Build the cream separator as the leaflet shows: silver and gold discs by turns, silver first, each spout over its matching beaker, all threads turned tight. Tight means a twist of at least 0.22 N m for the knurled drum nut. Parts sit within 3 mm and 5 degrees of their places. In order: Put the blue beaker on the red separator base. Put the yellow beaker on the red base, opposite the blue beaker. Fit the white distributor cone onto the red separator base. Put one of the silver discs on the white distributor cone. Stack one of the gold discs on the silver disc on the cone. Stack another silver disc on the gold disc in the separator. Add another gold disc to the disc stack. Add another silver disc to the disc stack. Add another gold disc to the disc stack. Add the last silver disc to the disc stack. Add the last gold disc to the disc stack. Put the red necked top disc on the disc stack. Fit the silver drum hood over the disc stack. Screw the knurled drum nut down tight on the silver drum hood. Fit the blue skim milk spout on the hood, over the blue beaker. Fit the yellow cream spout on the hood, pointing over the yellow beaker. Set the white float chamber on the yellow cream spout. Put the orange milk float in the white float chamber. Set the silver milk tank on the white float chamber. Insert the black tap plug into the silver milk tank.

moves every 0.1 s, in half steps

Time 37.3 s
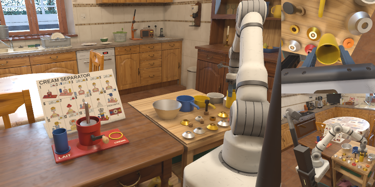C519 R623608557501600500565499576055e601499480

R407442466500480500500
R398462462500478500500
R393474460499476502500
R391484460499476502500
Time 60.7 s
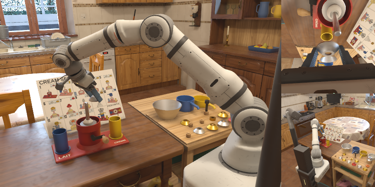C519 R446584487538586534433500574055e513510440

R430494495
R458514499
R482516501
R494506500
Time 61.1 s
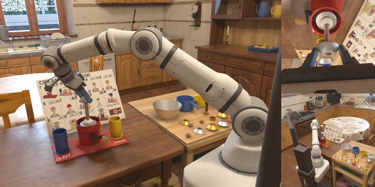C519 R438586487538586534433500574055e505520441

hold
hold
R501506498
R501514498
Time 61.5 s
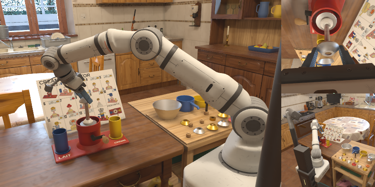C519 R438587487537586534433500574055e505520441

R501518498
R501520498
R502518499
R500516500
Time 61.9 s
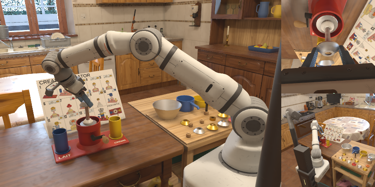C519 R439591486537586534433500574055e505521441

R500516500
R500520500
R500530500
R500544500
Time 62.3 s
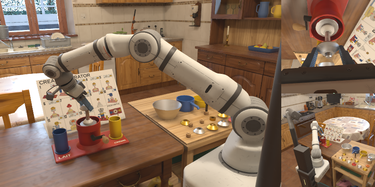C519 R439596486537586534433500574055e504522441

R500558500
R500564500
R500556500
R500546500
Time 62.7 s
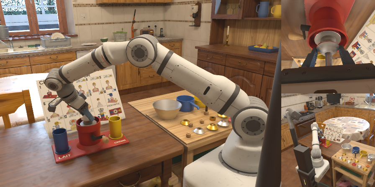C519 R439608486538586534433500574055e501526442

R500528500
R500516500
hold
hold
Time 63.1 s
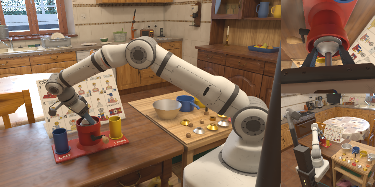C519 R438611486537586534433500574055e501528442

hold
R500500500500500500511
hold
hold
hold
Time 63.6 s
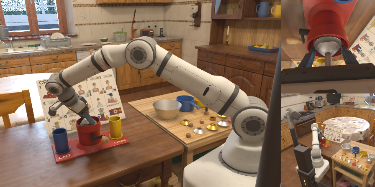C519 R438611486537586534433500574066e500528442

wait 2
R502484499
R504456499
R521434502500502500500
R548424509
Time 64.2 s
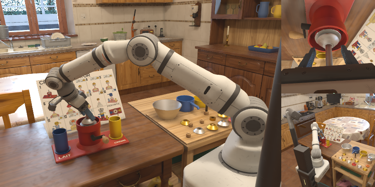C519 R439606486537586534433500574066e503523441

R580436517500502500500
R602458521500504500500
R614486522500504500503
R614502522500504500500
